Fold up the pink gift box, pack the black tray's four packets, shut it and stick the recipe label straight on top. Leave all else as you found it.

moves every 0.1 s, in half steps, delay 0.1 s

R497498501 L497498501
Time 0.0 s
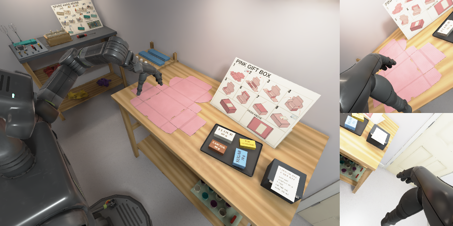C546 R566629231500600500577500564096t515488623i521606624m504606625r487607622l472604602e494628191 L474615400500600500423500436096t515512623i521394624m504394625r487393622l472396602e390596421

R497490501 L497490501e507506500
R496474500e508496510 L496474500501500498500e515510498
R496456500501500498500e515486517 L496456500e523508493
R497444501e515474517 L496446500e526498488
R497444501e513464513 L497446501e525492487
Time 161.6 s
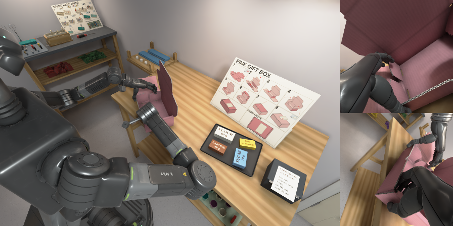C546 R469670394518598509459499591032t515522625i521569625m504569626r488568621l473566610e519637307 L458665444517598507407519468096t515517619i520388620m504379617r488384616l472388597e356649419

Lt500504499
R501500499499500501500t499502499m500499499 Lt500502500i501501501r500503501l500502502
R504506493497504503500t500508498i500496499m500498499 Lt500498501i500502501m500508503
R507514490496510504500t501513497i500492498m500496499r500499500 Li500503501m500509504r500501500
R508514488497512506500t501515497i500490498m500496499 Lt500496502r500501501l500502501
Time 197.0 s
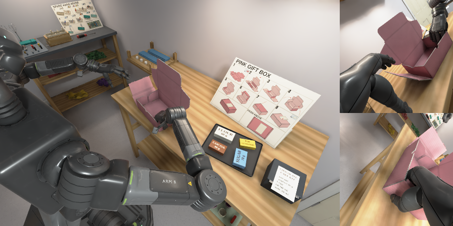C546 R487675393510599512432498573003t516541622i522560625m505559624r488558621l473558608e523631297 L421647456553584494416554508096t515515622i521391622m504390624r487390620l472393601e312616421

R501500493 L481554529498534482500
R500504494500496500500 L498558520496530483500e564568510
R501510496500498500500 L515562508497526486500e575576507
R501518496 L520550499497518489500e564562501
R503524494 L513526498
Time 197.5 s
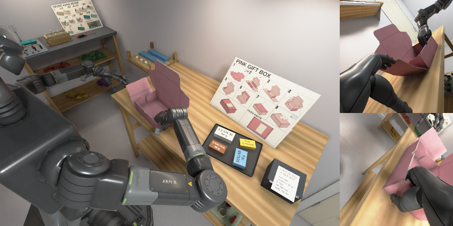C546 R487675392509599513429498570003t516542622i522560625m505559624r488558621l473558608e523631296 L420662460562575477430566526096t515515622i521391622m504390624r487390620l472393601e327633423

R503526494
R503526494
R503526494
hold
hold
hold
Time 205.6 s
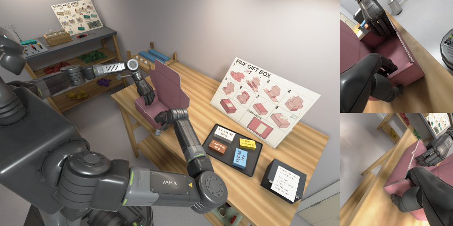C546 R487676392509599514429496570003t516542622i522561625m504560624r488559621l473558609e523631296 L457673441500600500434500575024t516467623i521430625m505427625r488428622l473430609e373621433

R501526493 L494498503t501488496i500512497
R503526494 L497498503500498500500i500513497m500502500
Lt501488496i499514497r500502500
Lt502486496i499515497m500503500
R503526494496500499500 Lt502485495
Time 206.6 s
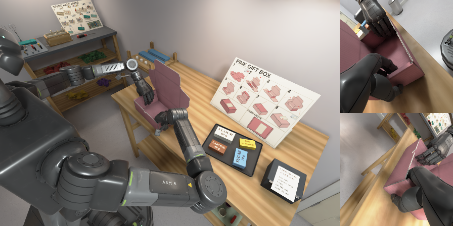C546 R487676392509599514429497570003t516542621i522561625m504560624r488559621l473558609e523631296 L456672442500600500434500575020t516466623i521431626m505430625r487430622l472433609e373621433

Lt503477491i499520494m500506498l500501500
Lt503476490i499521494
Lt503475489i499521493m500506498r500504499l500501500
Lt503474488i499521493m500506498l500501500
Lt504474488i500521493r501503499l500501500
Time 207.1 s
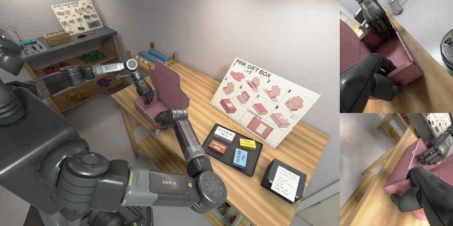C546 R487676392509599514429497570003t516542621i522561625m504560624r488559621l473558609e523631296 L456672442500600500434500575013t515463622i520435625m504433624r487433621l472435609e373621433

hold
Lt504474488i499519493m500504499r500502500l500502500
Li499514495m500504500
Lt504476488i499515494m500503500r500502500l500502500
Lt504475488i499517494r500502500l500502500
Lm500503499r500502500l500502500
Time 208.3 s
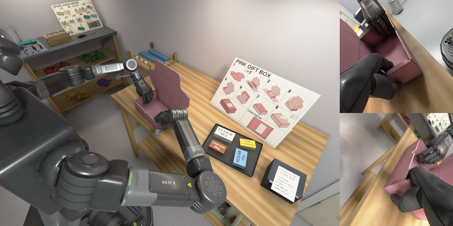C546 R487676392510599514429497570003t516542621i522560625m504560624r488559621l473558608e523631296 L456673443501600500433500575004t516459622i521441625m504439623r488438621l472439609e373621433

L501520496
R503526494 Lr500503499l500502499
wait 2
L503524497
L501528499
L500532500
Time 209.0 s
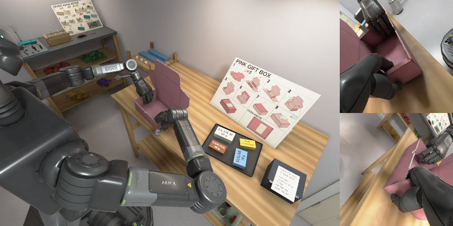C546 R487676392510599514429497570003t516542621i522561625m504560624r488559621l473558609e523631296 L456673443501600500434500575004t516459622i521441625m504439623r488439621l472439609e373621433

L499536501
L497536503
hold
hold
R503528494 L499528499t502484493i499510496m500502499r500501500l500501500
R503530494 L500520497t500497499i500502500m500501500l500501500
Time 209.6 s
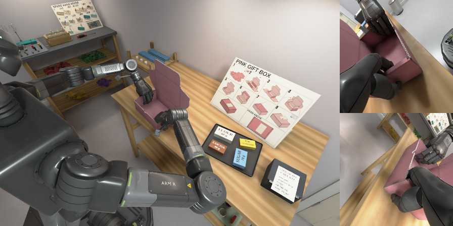C546 R487676392510599514429497570003t515542621i522561625m504560624r488559621l472558609e523632296 L456674443502600500434501575004t516458622i522441625m504439623r487439621l472438609e373622432

R503532494 L503512494t500501500i500499500m500499500r500499500l500499500
R503534494 L504504496t500501500i500499500m500498500r500498500l500498500
L504492496t501501500i500498500m500497500r500497500l500497500
R503536494 L503480497t501501499i500497500m500497500r500497500l500497500
L503450497t501501499i500496500m500497500r500497500l500496500
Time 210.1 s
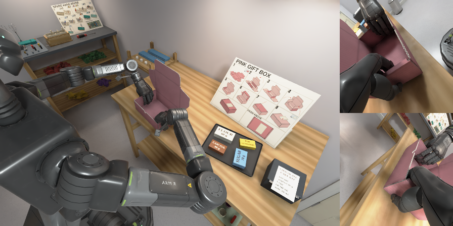C546 R487676392509599514429497570003t515542621i522560624m504560624r488559621l472558609e523632296 L456673442500600500434500575011t515464623i522438625m504436623r487436621l473436609e373621433

L504418498m500499500r500499500e496460513
L506398500m500502500e498448514
L503400500m500503500
L503434500
Lt499505501i500499500m500499501r500499500l500498500
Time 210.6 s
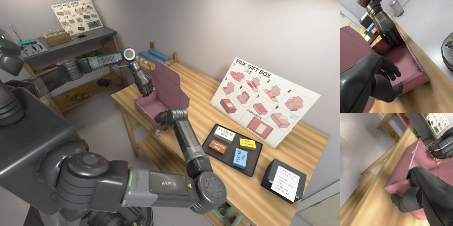C546 R487676392509599514429496570003t515542621i522560624m504560624r488559621l472558609e523632296 L456653441500600501434500575013t516464622i522435625m504437623r487434621l473433609e372611435

Lt499507502i500498500m500497502r500498501
Lt499507502m500496502l500498500
Lt500505501
Lt500503501
hold
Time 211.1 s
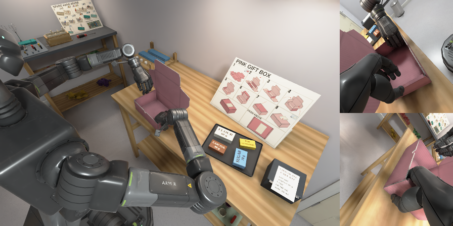C546 R487676392509599514429497570003t515542621i522560624m504560624r488559621l472558609e523632296 L456652441500600500434500575024t515472624i522433625m504433625r487433622l473430609e372611435

L502502504
hold
hold
hold
L533504476500500492500t500495500i499503500m500504500r500505500l500505500
L564504448499500483500
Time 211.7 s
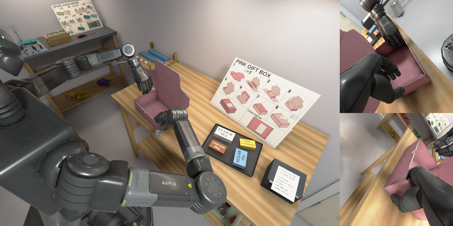C546 R487676392509599514429497570003t515542621i522560624m504560624r488559621l472558609e523632296 L456652441500600500434500575025t515473624i522433625m504433625r487433622l473430609e372612435

L583506427499500477500t500495500i500503500m500504500r500505500l500505500
L583504430499498477500t500496500i500503500m500504500r500505500l500505500e529520489
L585506431499500480500t500496500i500503500m500504500r500505500l500505500e538516486
L586506432499500483500t500496500i500503500m500504500r500505500l500505500e549512482
L588508434t500496500i500504500m500504500r500506500l500505500
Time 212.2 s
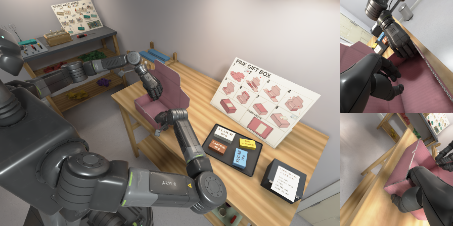C546 R487676392509599514429497570003t515542621i522560624m504560624r488559621l472558609e523632296 L477653424518598500435512575011t515466624i521438625m504440625r487441622l473439609e382617432

L588506437t500496500m500504500r500505500l500505500
L586510432t500496500i500504500m500504500r500505500l500505500
L576514431t500495500i500504500m500504500l500504500
L547510454t500495500i500504500m500504500
Li500504500m500504500
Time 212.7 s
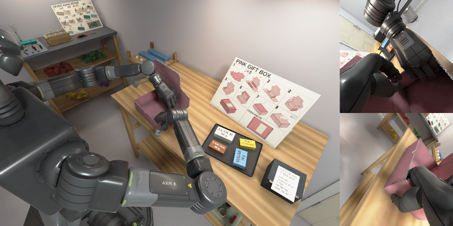C546 R487676392509599514429496570003t515542621i522560624m504560624r488559621l472558609e523632296 L497655407520598500435514575000t515459625i521444625m504446625r487449622l473447609e399618424

L502500504i500504500
Li500501500m499500500
Lt501489496i500505498m500502499
L501508501t502477490i499511495m500506497
L500520503t503474488i499513494m501507496
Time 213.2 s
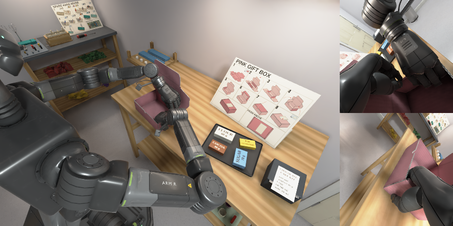C546 R487676392509599514429496570003t515542621i522560624m504560624r488559621l472558609e523632296 L498655406520598500435514575000t515456624i521447625m504449625r487449622l473447609e399618423

L500528503t502485494i499508497m500504498
L500528503t501495498i499504498m500501499
L500532503500500500500t500500499i500501500m500499500e496510499
L500540503i500500501
L499542504i500499501
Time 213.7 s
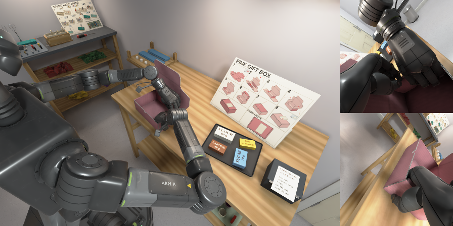C546 R487676392509599514429496570003t515542621i521560624m504560624r488559621l472558609e523632296 L498659406521598500435514575000t514457624i521449624m504449625r487449622l473447609e398620423

Lt501496499m500499501
L503520497i500497500
hold
Lt500496498i501497501
L504514498
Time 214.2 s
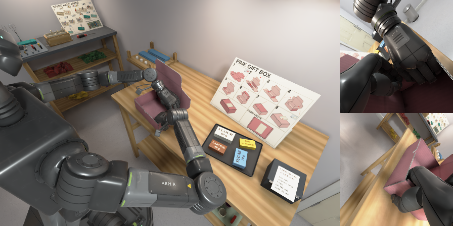C546 R487676392509599514429496571003t515542621i521560624m504560624r488558621l473558608e523632296 L498661407522598500435515574000t514458624i521449624m504452624r487449622l473447609e398621423

L501490501t500500499i501494502m500495502r500498500l499497500
L501464501t500506500i501490502m499490502r500493500l499494500
L510458492497500503500t500510500i501489501m500492500r500493499l501493500
L516474482496500504500i500491501m500492501r500492500l500493500
R503536494 L520496478i499497500m500495500l500495500
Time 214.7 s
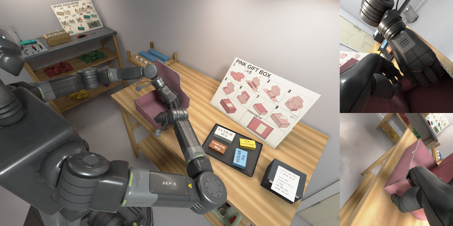C546 R487676392509599514429496570003t515542621i522560624m504560624r488559621l473558609e523632296 L499656406520598499435515574009t514465624i522440626m504443624r487442621l473441609e400618423

L520502481497500503500m500497501
L514504488m500499500
L506502497t500500501
Li500501500
Lt501499501
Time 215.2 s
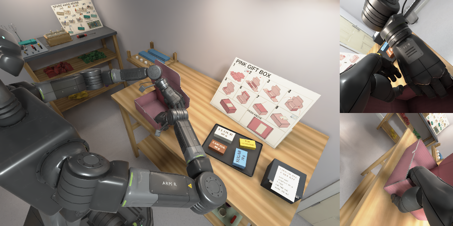C546 R487676392509599514429496570003t515542621i522560624m504560624r488559621l473558609e523632296 L502656402519598497434514574015t514469624i521438626m504439625r487439622l472437609e403618421

hold
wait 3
L499500504
hold
hold
hold
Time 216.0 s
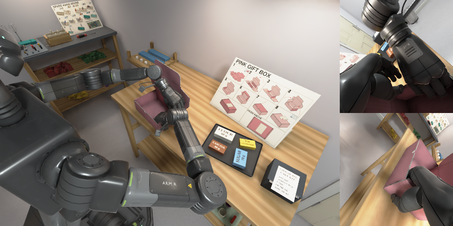C546 R487676392509599514429496570003t515542621i522560624m504560624r488559621l473558609e523632296 L501656402519598497434514574014t515468625i521439626m504439625r487439622l472437609e403618421

L503508500
L506516497
L504520498
L501518501
L500526503
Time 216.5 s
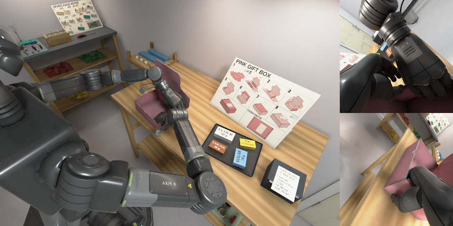C546 R487676392509599514429496570003t515542621i521560624m504560624r488559621l473558609e523632296 L502657401519598497434515574014t515468625i521439626m504439625r487439622l472437609e403619420

L501530501t500499500
L503530503
Lt501501500
hold
hold
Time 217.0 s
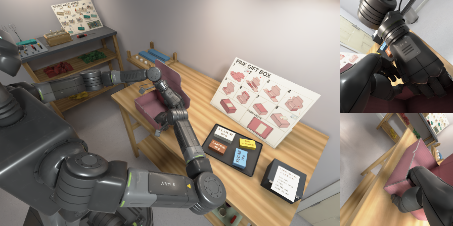C546 R487676392509599514429496571003t515542621i521560624m504560624r488559621l473558609e523632296 L502658402519598498434514574012t515466623i521439626m504439625r487439622l472437609e403619420

Lt501503501
L503530500
L501534501t501503502
L499538504
L499542504e496512499
L500544503t502506503e497514497
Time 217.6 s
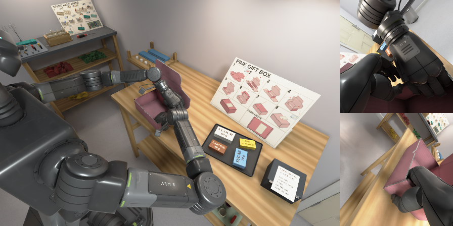C546 R488676392509599514429496571003t515542621i521560624m504560624r488559621l473558609e523632296 L501658402519598498434514574010t514464623i521439626m504439625r487439622l472437609e403619421

hold
Lt502509504
Lt503511504
Lt503512503
R501536496t503520491i499488496m500495498 L503538500t502508502i500504500m500503500r500503500l500503500
R500530497t501507498i500496499m500498500r500499500 L506514500t501505501i500506500m500505500r500505500l500505500
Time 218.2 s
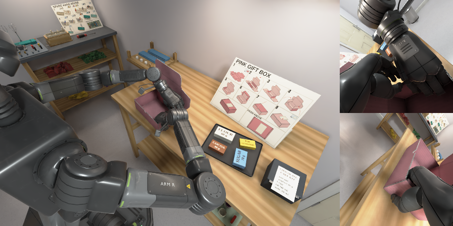C546 R487676392509599515429496571003t515542621i521560624m504560624r488559621l473558608e523632296 L501658402520598498434515574008t514463623i521439626m504439625r487439622l472437609e403619421

R499522499493502496500t500499500i500501500m500501500r500501500l500501500 L506486500t501504501i500507499m500505500r500506500l500505500
R499516501t500499500i500502500m500501500r500501500l500502500 L503466500i500507499m500505500r500506500l500505500
R497508503494502495500t500499500i500503501m500502500r500502500l500503500 L490454508i500505500m500505500r500506500l500505500
R497498503496506496500t500499500i500504502m500503500r500503500l500503500 L459466533497502503500t500499500i499500500m500501500l500505500
R497486506496508499500t500493500i500508502m500505500r500507500l500506500 L430484558495500506500t501489497i499504498m500502498l500503500
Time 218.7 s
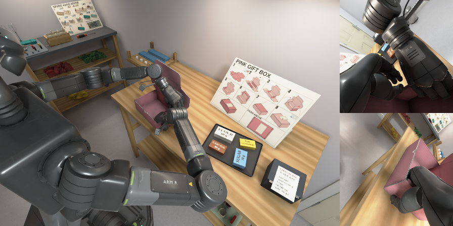C546 R487676392510599511430499571007t516539622i521561623m504562624r488560622l473560608e523632298 L501652403518598497435514574004t515466624i521448626m504447626r487448622l472445609e401616423

R499450507494510503500t499489501i500510501r500507500l500508501 L411500571495494509500t502477492i499510495m500505497e425500540
R499410507495510506500t500490502i500507501m500503501l500507501 L404508567496486510500t500497501i501501501m500503501e414500541
R499384504495512506500t500494502i500501501 L401510558496476513500t500501502m500501502e405498538
R504384501495514509500i500497500 L403516550498470514500t500500502i500501500m500500501
R511404499499514518500m500501500 L413530545501466514500t501492498i499506498m500502499
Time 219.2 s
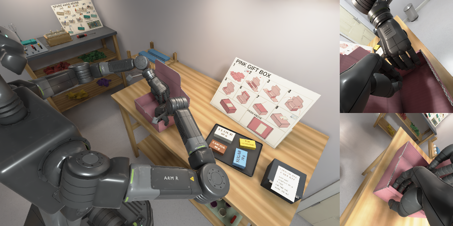C546 R488659393507600506437500578026t515527624i521570626m504567625r488568622l473569609e525624302 L479653419510599495425511566000t515460625i522449626m504450626r487449622l472447609e379616433

R522432496508512527500 L425548540501468511500t502482493i499510496m501504497
R536466487517512526500 L450574531499472507500t502482493
R548488477522514520500 L471594523500478503500t502490496i499507497m500502499
R551502471525516517500t500499500 L488588510500486500500t501496498i499504498m500501500e483534492
R551504471526516516500 L494570503500494500500t500499499i499502499m499500500
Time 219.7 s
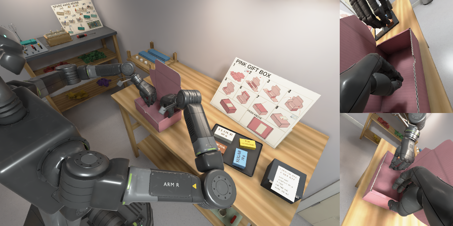C546 R495647391490598517448480583026t515527624i521567625m504568625r488568622l473569609e526623288 L465669427505600497411505546000t515457624i522449626m504450625r487449622l472447609e365623433

R548504474528516514500 L497550500
R546504477525516512500 L499540499
R530502484516510509500 L497528500t501493497i499505498m501502499
Lt502480492i499512495m501505498
Lt504469484i498519491m501508496
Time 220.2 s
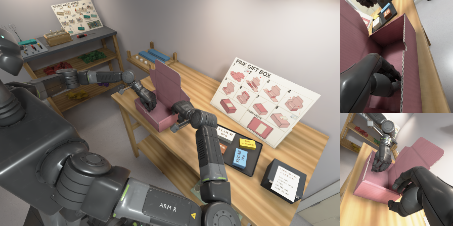C546 R505647386483591537461459582027t515526624i521567625m504568625r488568622l473569609e524623274 L465676427506600497411506544000t515458623i521449626m504451624r487449622l472447609e366625432

R502502504 Lt505469484i498519491m501508496
hold
R520502499509504502500t500505500i500496500m500495500r500495500l500495500
R558506493525510512500
R589510503536510517500t500505500i500496500m500495500r500495500l500495500
